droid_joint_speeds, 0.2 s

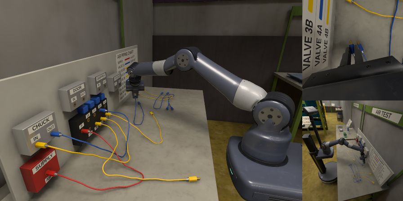R joints 27 72 29 -23 60 51, 687 -402 60, 16 -47 -87, -94 -35 1, 13. Torso joints 505. Base. Camera 343 639 458, 21 -91 -37, -97 -22 0

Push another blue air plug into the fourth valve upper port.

[0.00, -0.02, 0.03, 0.00, -0.01, 0.00, 1.00, 0.001, 0.000, 0.000, 0.00]
